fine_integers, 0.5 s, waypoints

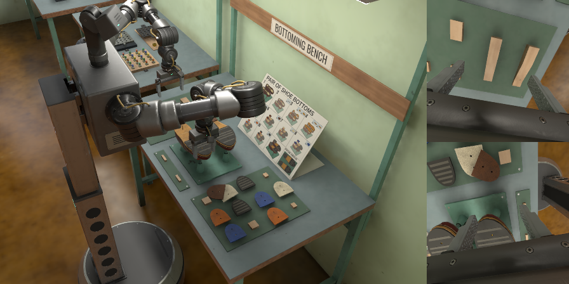R 353 -200 192, 0 0 -100, -100 -8 0, 71. L 401 267 192, 0 0 -100, -100 -4 0, 108. Base. Camera -173 -1308 1315, 34 67 -66, 89 -45 0
35287,-20019,19219,23027,-21342,-61,7124,40114,26659,19186,-22693,21694,40,10793,0,0,0

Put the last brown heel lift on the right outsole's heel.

37436,-26433,9737,27878,-14803,2387,8424,40148,26811,19149,-22704,21703,26,10793,3,0,1
